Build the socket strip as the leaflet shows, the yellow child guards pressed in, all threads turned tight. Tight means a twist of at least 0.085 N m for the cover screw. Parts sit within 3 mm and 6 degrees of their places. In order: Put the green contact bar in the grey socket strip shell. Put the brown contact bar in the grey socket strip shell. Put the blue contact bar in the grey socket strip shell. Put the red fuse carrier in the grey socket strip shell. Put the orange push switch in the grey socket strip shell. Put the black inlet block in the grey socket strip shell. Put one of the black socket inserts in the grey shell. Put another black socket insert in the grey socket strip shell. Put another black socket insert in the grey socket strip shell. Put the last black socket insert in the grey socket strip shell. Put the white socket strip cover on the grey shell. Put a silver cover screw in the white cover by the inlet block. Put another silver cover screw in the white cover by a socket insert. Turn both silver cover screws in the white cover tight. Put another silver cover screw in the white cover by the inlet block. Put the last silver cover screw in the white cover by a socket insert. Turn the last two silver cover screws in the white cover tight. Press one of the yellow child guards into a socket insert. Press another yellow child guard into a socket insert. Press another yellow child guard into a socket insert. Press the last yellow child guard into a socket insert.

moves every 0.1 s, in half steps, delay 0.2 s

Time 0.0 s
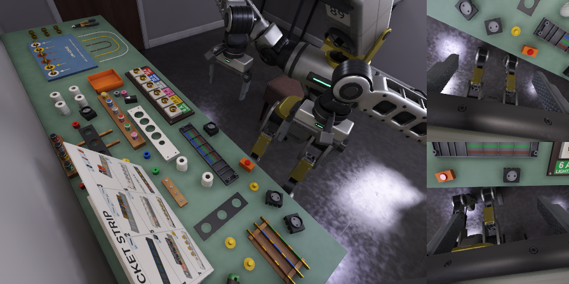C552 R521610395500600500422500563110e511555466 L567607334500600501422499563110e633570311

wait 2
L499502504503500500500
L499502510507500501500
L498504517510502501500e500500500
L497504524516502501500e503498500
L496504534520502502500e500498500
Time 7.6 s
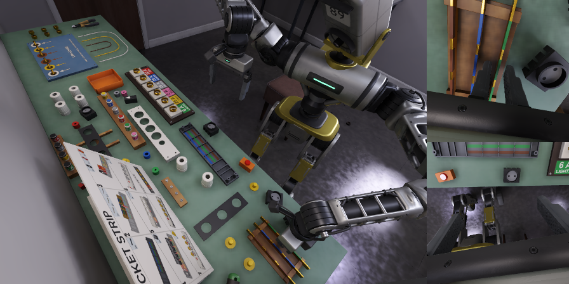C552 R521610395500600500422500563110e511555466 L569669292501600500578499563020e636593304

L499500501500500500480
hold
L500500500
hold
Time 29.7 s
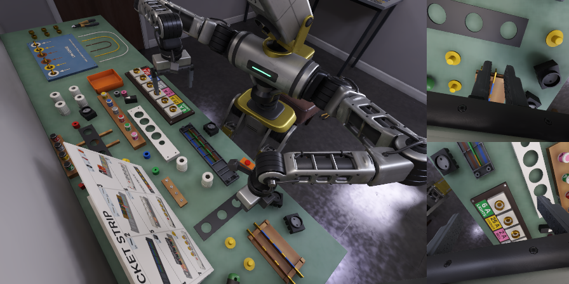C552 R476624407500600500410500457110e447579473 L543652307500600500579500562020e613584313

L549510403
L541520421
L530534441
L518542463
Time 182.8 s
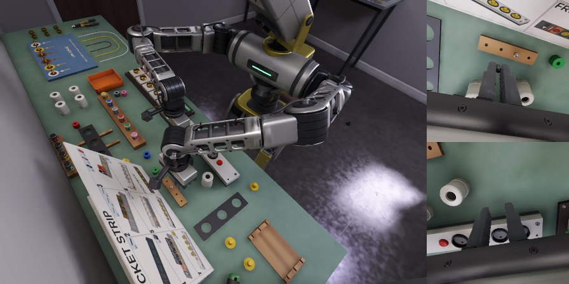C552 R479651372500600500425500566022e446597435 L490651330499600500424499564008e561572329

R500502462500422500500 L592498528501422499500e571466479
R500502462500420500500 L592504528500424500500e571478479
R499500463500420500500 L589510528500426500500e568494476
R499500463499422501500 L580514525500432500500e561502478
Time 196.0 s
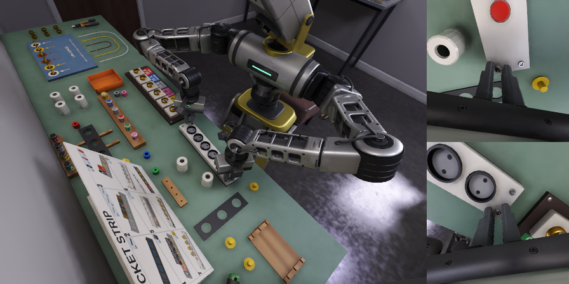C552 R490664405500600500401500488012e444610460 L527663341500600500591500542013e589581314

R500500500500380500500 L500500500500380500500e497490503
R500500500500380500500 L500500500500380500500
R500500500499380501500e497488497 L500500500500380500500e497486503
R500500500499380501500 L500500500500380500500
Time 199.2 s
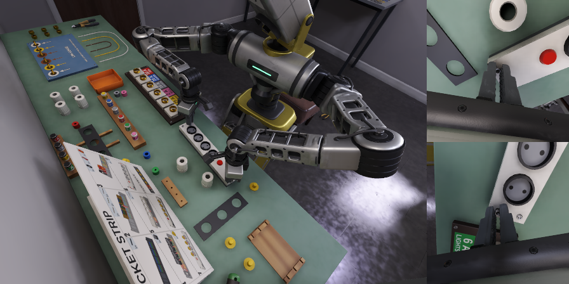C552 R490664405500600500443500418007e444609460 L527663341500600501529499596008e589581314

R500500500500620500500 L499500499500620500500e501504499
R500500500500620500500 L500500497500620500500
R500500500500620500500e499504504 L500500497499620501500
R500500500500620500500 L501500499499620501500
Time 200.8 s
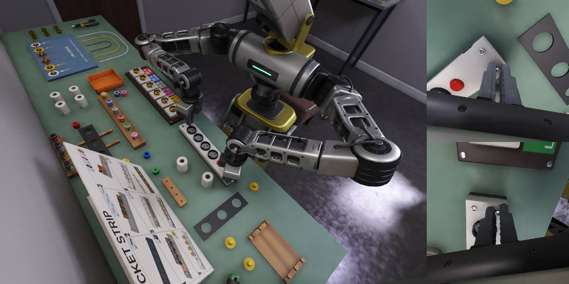C552 R490664405500600501554500584007e445615460 L528663341500600500475500403008e589585313

R500500500500500500505 L499500501501498501505
L500500500500500500500
hold
R500500500500492500500 L500500500500492500500
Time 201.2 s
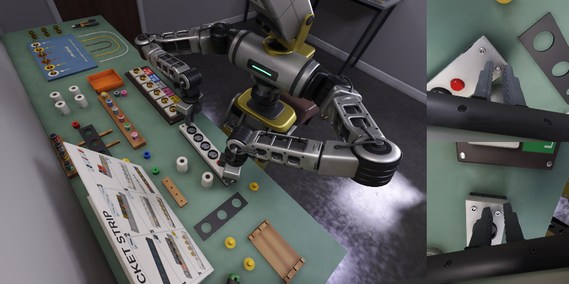C552 R490664405500600500554500584012e445615460 L527663341500600501475501403013e589585313

R500500500500450500500 L500500500500450500500
R500500500500406500500 L500500500500406500500e499494501
R500500500500386500500 L500500500500386500500
R500500500500382500500 L500498500500382500500
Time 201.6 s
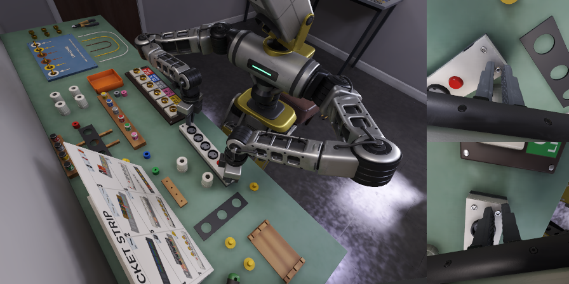C552 R490664405500600500532500595012e445614460 L528663341500600501499501400013e589585313

R499500501500382500500e497486500 L500500500500380500500e497494500
R499498501501382499500 L500500500500380500500
R500498500501382499500 L500500500500382500500e497490503
R500500500500382500500 L500500500500382500500
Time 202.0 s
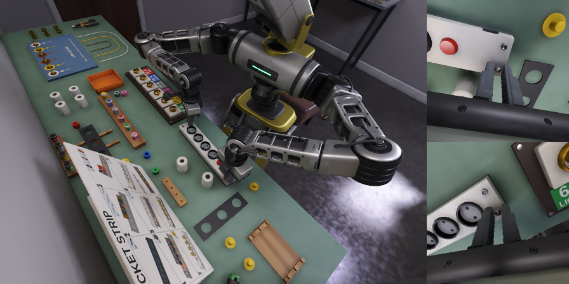C552 R490664405500600500448500585012e444612461 L527663341500600500576500435013e589584313

R500500500500382500500 L500500500500382500500
R500500500500380500500 L500500500500380500500e499492501
R500500500500380500500 L500500500500380500500
R500500500500382500500e497488497 L500500500500382500500e494488503
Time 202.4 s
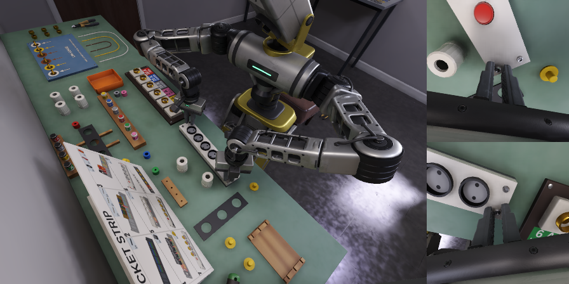C552 R490664405500600500401500515012e444611461 L528663341500600500598500517013e589582313

R500500500500382500500 L500500500501382499500
R500500500500382500500 L500500500500380500500
R500500500500382500500 L500500500500380500500e497490503
R500500500500380500500 L500500500500382500500
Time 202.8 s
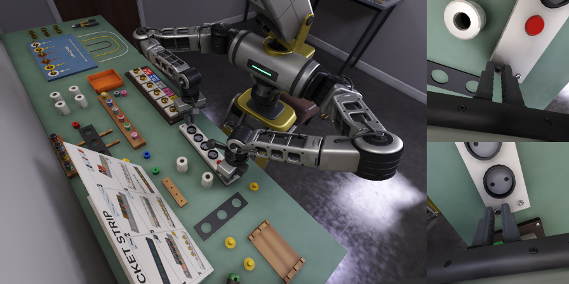C552 R490664405500600500426500433012e444609460 L527663341500600500549500587013e588581314

R500500500499380501500 L500500500500382500500e496488504
R500500500500382500500 L500500500500380500500
R500498500500382500500e499486499 L500500500500380500500
R500498500500382500500 L500500500500382500500
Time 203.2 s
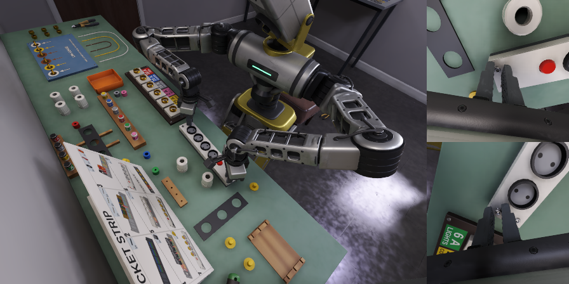C552 R490664405500600500504500400012e443608460 L528663341500600500464500593013e587578315

R500500500500382500500 L500500500500382500500e496488504
R500500500500380500500 L500500500500382500500
R500500500500380500500 L500500500500380500500e497484506
R500500500500382500500 L500500500500380500500
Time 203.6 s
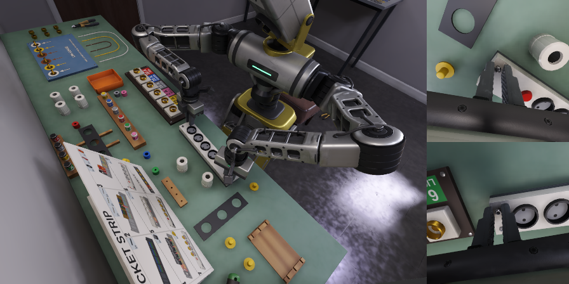C552 R490664405500600500579500439012e443606460 L528663341500600500405500532013e586576316

R500500500500382500500 L500498500499382501500
R500500500500390500487e499488499 L500500500499390501487e495486506
R500500500500430500500 L500500500500430500500
R500500500500474500500 L500500500500474500500
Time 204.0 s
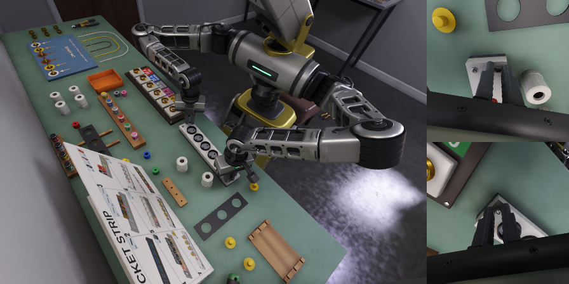C552 R490664405500600500598500522012e443604460 L527663341500600500415500448012e586573317

hold
R500500500500508500500 L500500500500508500500
R500500500500550500500 L500500500500548500500
R500500500500594500500 L500500500500594500500e505510494
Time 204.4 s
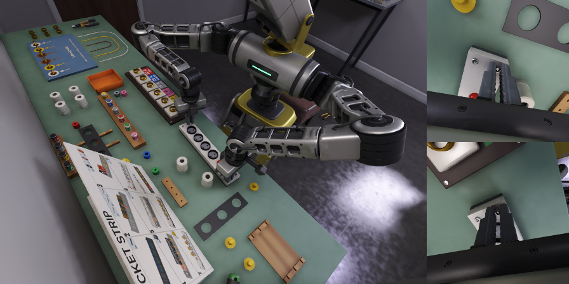C552 R490664405500600500591500541008e443604459 L527663341500600500427500431008e585573317

R500500500500614500500 L500500500500616500500
R500500500500618500500 L500500500500618500500e504512496
R500500500500618500500 L500500500500618500500
R500500500500618500500 L500500500500618500500
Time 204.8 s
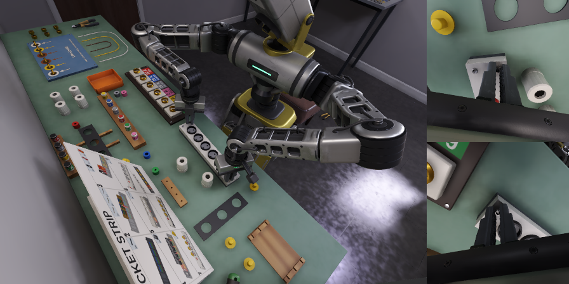C552 R490664405500600500597500476008e443605460 L527663341500600500400500492008e586575316

R500500500500618500500 L500500500500620500500e503510497
R500500500499618501500 L500500500500620500500
R500500500499620501500e499500501 L500500500500618500500
R500500500500620500500 L500500500499618499500
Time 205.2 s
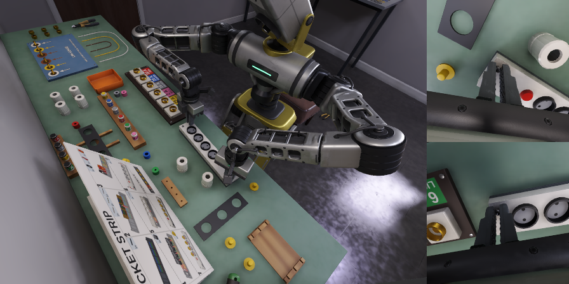C552 R490664405500600500543500410008e443608460 L527663341500600500430500572008e588578315

R500500500500618500500 L500500500499620499500e499506499
R499500501500618500500 L500500500500620500500
R499500501499618499500 L500500500500618500500e501506499
R499500501500620500500 L500500500500618500500
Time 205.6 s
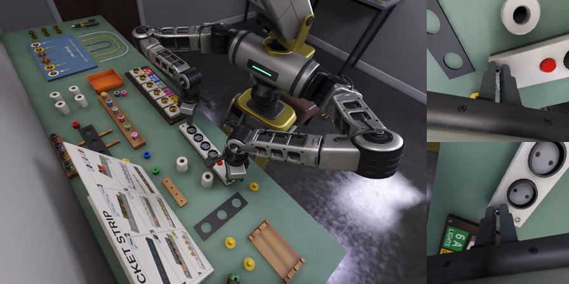C552 R490664405500600500458500409008e443608460 L528663341500600500511500599008e588580314

R499500501500620500500 L500500500500620500500
R500500500500618500500 L500500500500620500500e501506499
R500500500500618500500e500502500 L500500500500618500500
R500500500500618500500 L500500500500618500500
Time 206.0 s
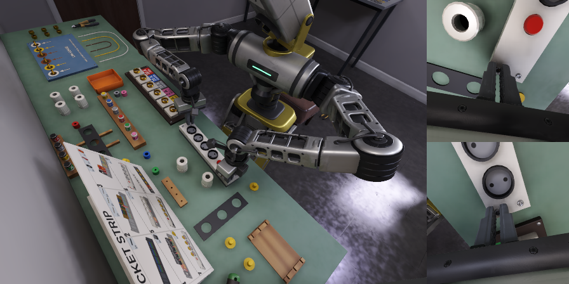C552 R490664405500600500403500475008e444611460 L527664341500600501584500555008e589582313

R500500500500618500500 L500500500500620500500
R500500500500620500500 L500500500500620500500e501504499
R500500500500620500500 L500500500499618501500
R500500500500618500500 L500500500499618501500
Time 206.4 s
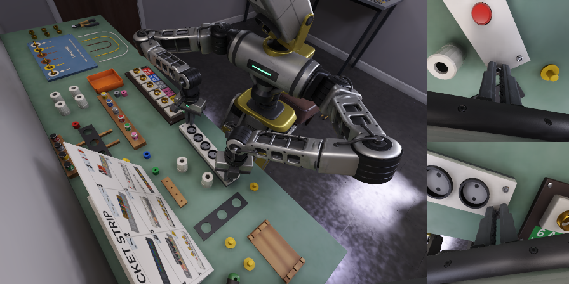C552 R490664405500600500419500558008e444612460 L527664341500600501595500470008e589583313

R500500500500618500500e501504501 L500500500500620500500e503504500
R500500500500618500500 L500500500500620500500
R500500500499618501500 L500500500500618500500e500502500
R500500500499612501500 L500500500500610500500
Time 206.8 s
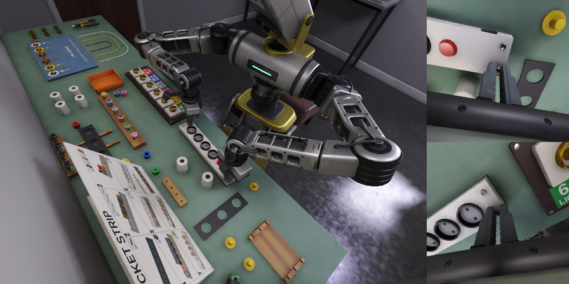C552 R490664405500600500493500600008e444613461 L527664341500600500538500407008e589585313

R500500500500570500500 L500500500500570500500
R500500500500526500500 L500500500500526500500
hold
hold
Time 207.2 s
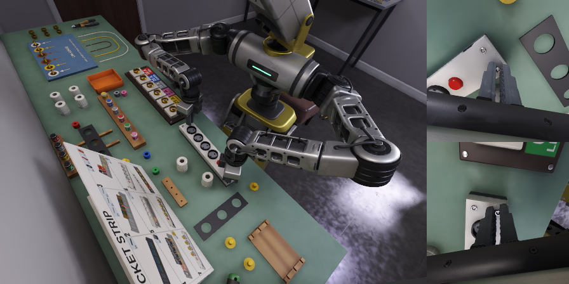C552 R490664405500600500554500584008e445615461 L527664341500600500475500403008e590585313

R500500500500500500510 L500500500500500500510
R500500500500500500505 L500500500500500500505
hold
hold
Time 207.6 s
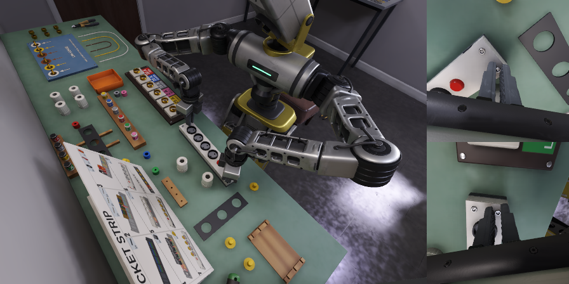C552 R490664405500600500554500584014e445615461 L527664341500600500475500403018e590585313

R500500500500492500500 L500500500500492500500
R500500500500452500500 L500500500500452500500
R500500500500408500500 L500500500500410500500e499492501
R500498500500388500500 L500500500500388500500
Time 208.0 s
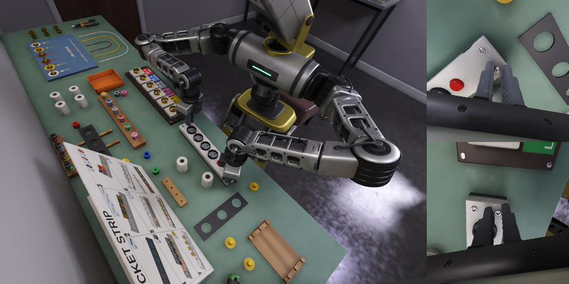C552 R490664405500600500549500587013e445615461 L527664341500600500481500402013e590586313

R500498500500384500500e497486500 L500500500500384500500e497492503
R500500500500384500500 L500500500500384500500
R500500500500384500500 L500500500500384500500
R500500500501384499500 L500500500500384500500e494492503
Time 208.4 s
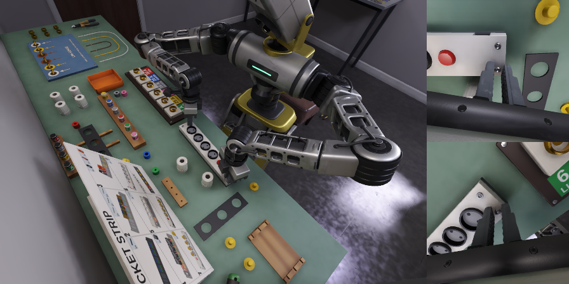C552 R490664405500600500470500595013e444612461 L527664341500600500559500419013e589584313

R500500500500384500500 L500500500500384500500
R500500500500384500500 L500500500500384500500
R500500500501384501500e498488496 L500500500500382500500e497492503
R500500500501384501500 L500500500500382500500
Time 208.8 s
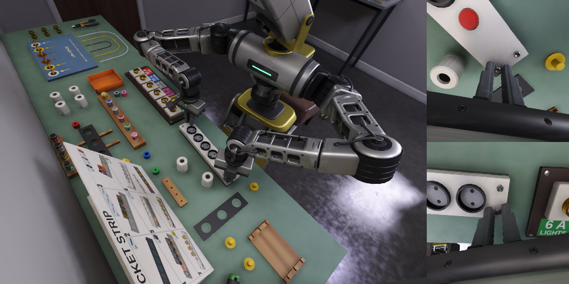C552 R490664405500600500408500539013e444611461 L527664341500600500600500491013e589583313

R500500500500384500500 L500500500500384500500
R500500500500384500500 L501500501500384500500e497492503
R500498500500384500500 L500500500500384500500
R500500500500384500500 L500500500500384500500e497490503
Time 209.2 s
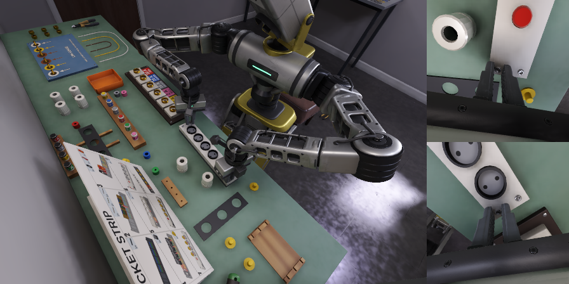C552 R490664405500600500410500456013e444609460 L528664341500600500571500570013e588581314

R500500500500384500500 L500500500500384500500
R500500500500384500500 L500500500500384500500e497488503
R500500500500384500500 L500500500501384501500
R500500500500384500500e498488496 L499500499500384500500e497488503
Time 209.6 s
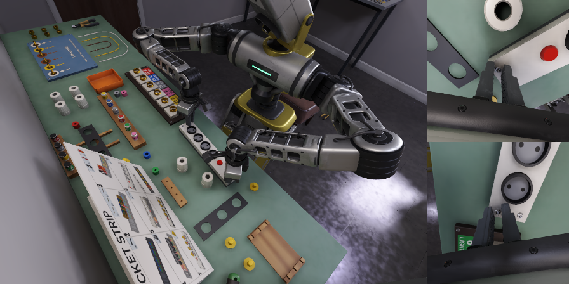C552 R490664405500600500475500403013e443608460 L528664341500600500493500600013e587579314

R500500500501384501500 L500500500500382500500
R500498500500384500500 L500500500500382500500
R500498500500384500500 L500500500500384500500e500486503
R500500500500384500500 L500500500500384500500
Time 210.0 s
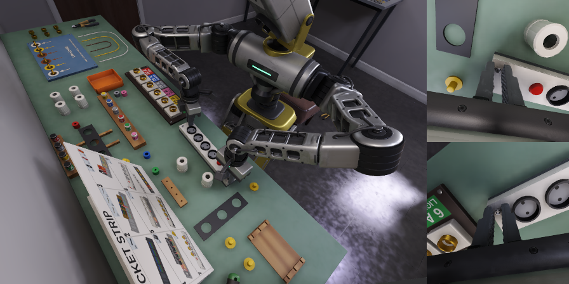C552 R490664405500600500557500418013e443606460 L527664341500600500419500559013e587578315

R500500500500384500500 L500498500500384500500
R500500500500384500500e499490499 L500500500500384500500e496488504
R500500500500392500487 L500500500500392500487
R500500500500432500500 L500500500500432500500
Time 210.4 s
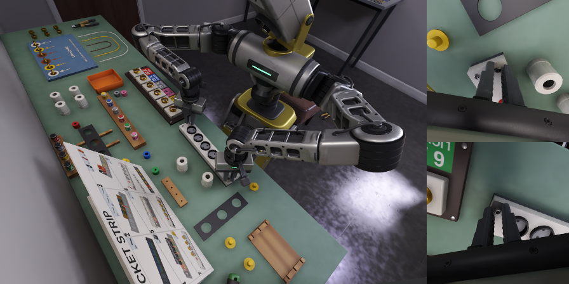C552 R490664405500600500599500489013e443605460 L528664341500600500403500478013e586575316

R500500500500474500500 L500500500500474500500
hold
R500500500500508500500 L500500500500508500500
R500500500500548500500 L500500500500548500500e504498498
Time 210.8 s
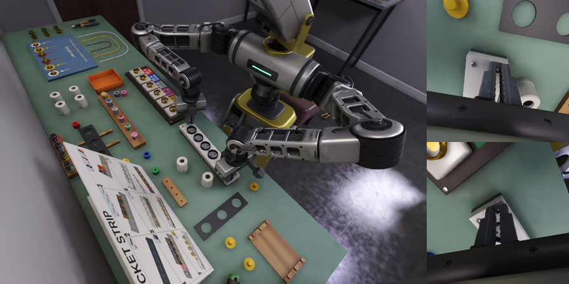C552 R490664405500600500595500531007e443604459 L528664341500600500420501440008e586574316

R500500500500592500500 L500500500500592500500
R500500500500612500500 L500500500500612500500
R500500500500616500500 L500500500500616500500e504510496
R500500500500616500500 L500500500500616500500
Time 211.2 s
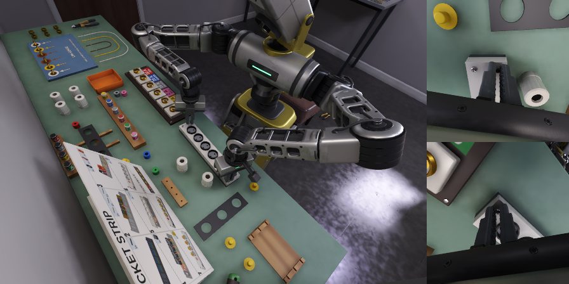C552 R490664405500600500599500486007e443606460 L527664341500600500402500481008e586576316

R500500500500616500500e500502500 L500500500500616500500
R500500500500616500500 L500500500500616500500
R500500500499616501500 L500500500500618500500e503508497
R500500500499616501500 L500500500500618500500
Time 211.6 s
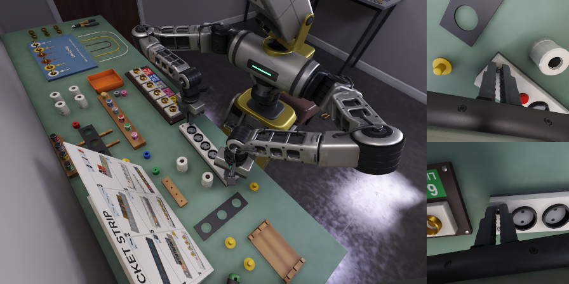C552 R490664405500600501554500416007e443607460 L527664341500600500421500562008e587578315

R500500500500616500500 L500500500500616500500
R500500500499616499500 L500500500500616500500e501506499
R500500500499616499500 L501500499500616500500
R500500500500616500500e500502500 L501500499500616500500
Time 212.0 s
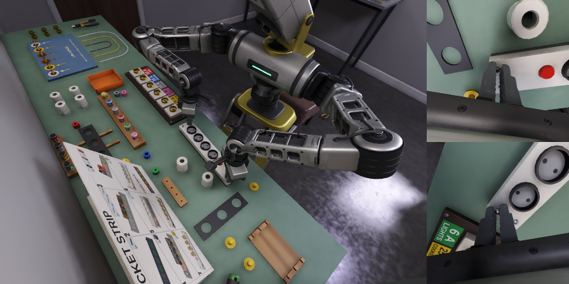C552 R490664405500600500472500404007e444609460 L527664341500600500496500600008e588580314

R500500500500616500500 L501500499500616500500
R500500500500616500500 L501500499499616499500e501504499
R500500500500616500500 L501500499499616499500
R500500500500616500500 L501500499499616499500e501504499
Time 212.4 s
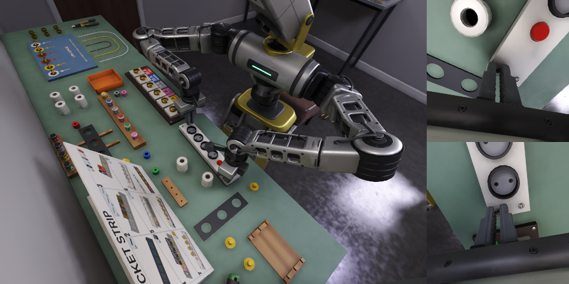C552 R490664405500600500409500459007e444610460 L527664341500600501573500568008e589582313

R500500500500616500500 L501500499500616500500
R500500500500616500500 L500500500500616500500e501502499
R500500500500616500500 L500500500500616500500
R500500500500616500500e500502500 L500500500500618500500
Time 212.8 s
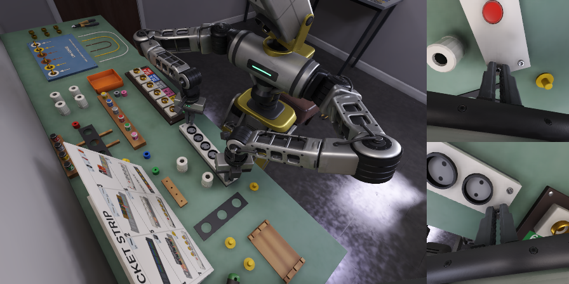C552 R490664405500600500409500542007e444612460 L528664341500600501599500489008e589583313

R500500500500616500500 L499500499500618500500
R500500500500618500500 L499500499499616501500e500502500
R500500500500618500500 L500500500499616501500
R500500500499616501500 L500500500500616500500
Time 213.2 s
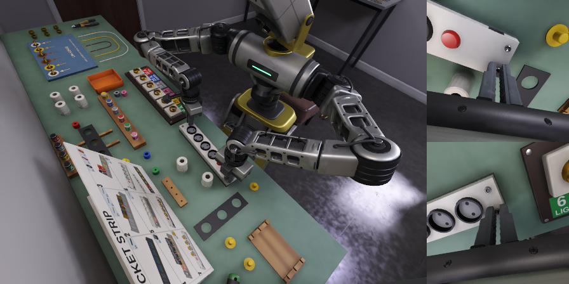C552 R490664405500600500473500596007e444613460 L528664341500600501556500417008e589585313

R500500500499608501500 L500500500500608500500e500502500
R500500500500568500500 L500500500500568500500
L500500500500526500500
R500500500500504500500
